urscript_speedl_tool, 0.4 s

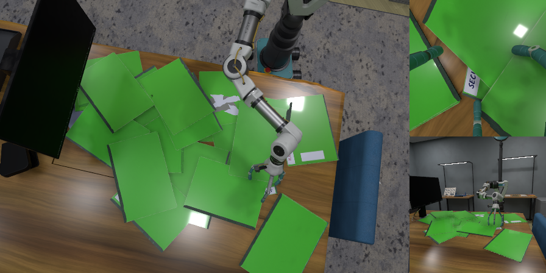R 272 1380 117, -12 88 -46, 16 47 87, 125, tips 0 -69 200, 60 33 200, -60 34 200. Base. Camera 1418, 1 97 25, 100 -1 0

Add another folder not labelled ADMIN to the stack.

speedl(in_tool([-0.001, 0.131, -0.066, 0.01, -0.02, 0.01]), a=5)
rq_move(72)
set_thumb([0.000, 0.000, 0.000])
set_index([0.000, 0.000, 0.000])
set_middle([0.000, 0.000, 0.000])
set_base([0.000, 0.000, 0.000])
